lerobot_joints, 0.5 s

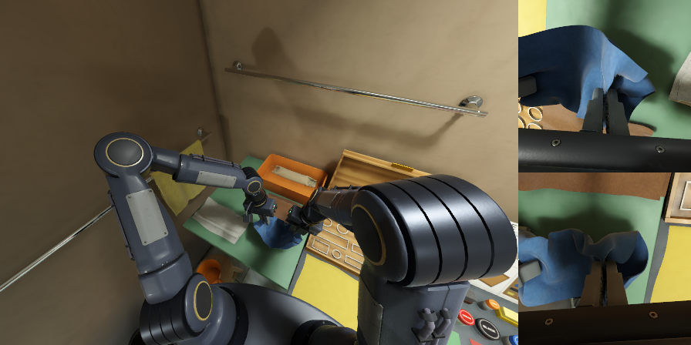R joints -61 41 -48 118 41 39 -6, 378 -23 120, 4 27 -96, -12 -96 -27, 4. L joints 24 38 47 116 -42 48 43, 389 83 119, -3 -27 -96, 12 95 -28, 3. Torso joints 579. Base. Head 15 45. Camera 51 22 735, 68 18 -71, 26 -97 0
{"right_j1.pos": -60.8, "right_j2.pos": 41.3, "right_j3.pos": -47.7, "right_j4.pos": 117.9, "right_j5.pos": 41.2, "right_j6.pos": 38.8, "right_j7.pos": -6.3, "right_grip.pos": 3, "left_j1.pos": 23.7, "left_j2.pos": 37.9, "left_j3.pos": 46.8, "left_j4.pos": 116.0, "left_j5.pos": -42.5, "left_j6.pos": 47.9, "left_j7.pos": 42.7, "left_grip.pos": 3, "t1.pos": 578.7, "forward.pos": 0.0, "left.pos": 0.0, "turn_left.pos": 0.0, "pan.pos": 14.9, "tilt.pos": 45.1}

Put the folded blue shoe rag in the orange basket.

{"right_j1.pos": -60.4, "right_j2.pos": 44.6, "right_j3.pos": -52.6, "right_j4.pos": 101.8, "right_j5.pos": 37.6, "right_j6.pos": 50.4, "right_j7.pos": 1.8, "right_grip.pos": 4, "left_j1.pos": 22.9, "left_j2.pos": 40.4, "left_j3.pos": 49.5, "left_j4.pos": 98.2, "left_j5.pos": -38.4, "left_j6.pos": 61.3, "left_j7.pos": 30.8, "left_grip.pos": 3, "t1.pos": 579.0, "forward.pos": -0.2, "left.pos": 0.0, "turn_left.pos": 0.0, "pan.pos": 15.1, "tilt.pos": 45.0}
